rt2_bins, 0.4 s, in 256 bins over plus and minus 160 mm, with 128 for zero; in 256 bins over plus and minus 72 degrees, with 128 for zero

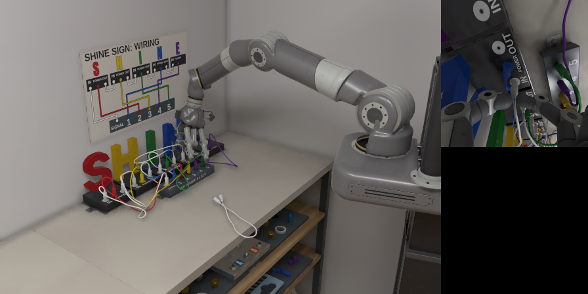R 762 -278 73, 18 20 -96, -76 65 -1, 6, tips 0 -16 158, 30 125 157, 0 14 160, -30 123 159. Base. Camera 57 1248 804, 31 -86 -40, -94 -34 -1

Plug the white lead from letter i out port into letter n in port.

0 128 129 119 128 128 128 255 128 131 127 128 128 128 128 124 127 128 128 128 128 128 128
